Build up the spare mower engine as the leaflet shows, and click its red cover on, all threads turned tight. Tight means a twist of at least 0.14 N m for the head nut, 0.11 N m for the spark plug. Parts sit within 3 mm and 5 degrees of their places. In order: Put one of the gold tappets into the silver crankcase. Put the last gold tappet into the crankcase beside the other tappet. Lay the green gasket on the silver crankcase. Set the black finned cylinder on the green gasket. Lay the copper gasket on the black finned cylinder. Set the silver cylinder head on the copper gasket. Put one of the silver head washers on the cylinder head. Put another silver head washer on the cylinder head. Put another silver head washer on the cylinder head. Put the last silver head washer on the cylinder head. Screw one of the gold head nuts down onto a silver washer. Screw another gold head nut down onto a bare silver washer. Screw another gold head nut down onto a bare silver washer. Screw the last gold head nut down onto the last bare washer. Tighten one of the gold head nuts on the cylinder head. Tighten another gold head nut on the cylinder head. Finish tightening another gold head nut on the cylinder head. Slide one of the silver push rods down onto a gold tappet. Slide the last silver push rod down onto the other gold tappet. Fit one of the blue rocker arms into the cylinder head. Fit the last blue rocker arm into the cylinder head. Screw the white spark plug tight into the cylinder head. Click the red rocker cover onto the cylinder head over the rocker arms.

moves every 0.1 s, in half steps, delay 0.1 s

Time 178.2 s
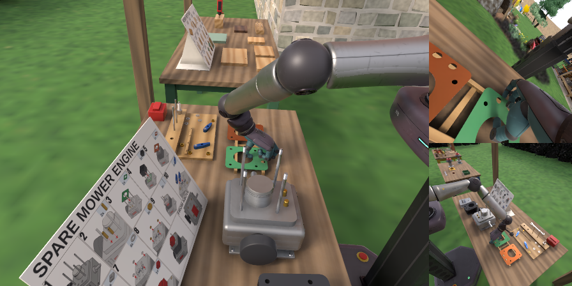C536 R543654446500600496600500493029t516516607i516577608m506543574r490540566l479539560e544547385

Rt500502500i500498499
Rt500505499i501494498m500500498r500500498l500500498
Rt500508498i501491497m500500497r500500497
Rt501509498i502490497m500500497l501500497
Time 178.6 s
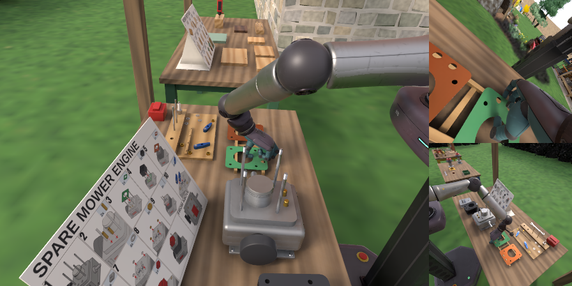C536 R543654446500600496600500493026t516518607i516575607m506543573r490540565l479539559e544547385

R502494501i501492498m500500497r500500497
R502488501t501504500i501496500m500500497r500500497l501501498
R502474501t501503500i500497500m500500497l500500498
R503458500r500501498l500501498
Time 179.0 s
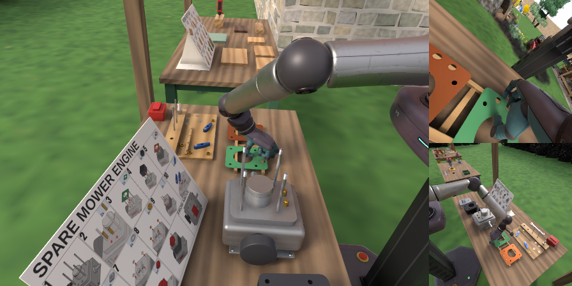C536 R543652446500600496600500493024t516519607i517574607m506543569r490540562l479540556e543546384

R503458500
R503470500
hold
R502494501m500501499r499501499l500500499
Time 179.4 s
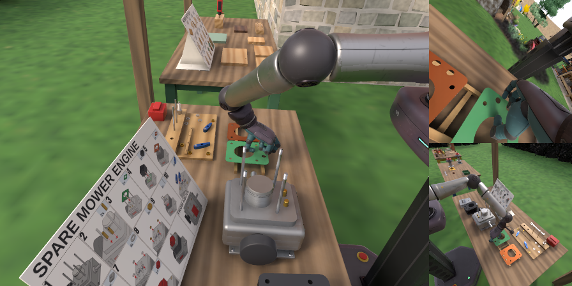C536 R543647446500600496600500493024t516519607i516574608m506543568r490541560l479541554e543542383

Rm500501498r499501498
hold
R502494501m500500498l500500499
R500470500
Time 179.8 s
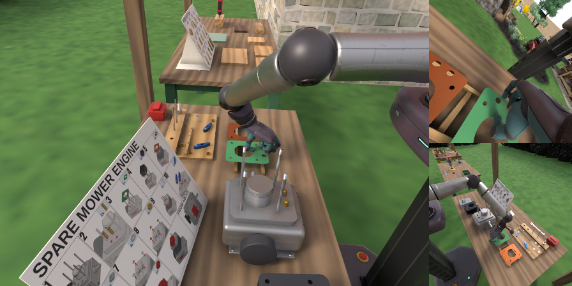C536 R543646446500600496600500493024t516519607i516574608m506544566r490542559l478541553e543541383

R501440498
R501406496e505442472
R502382490
R503368482
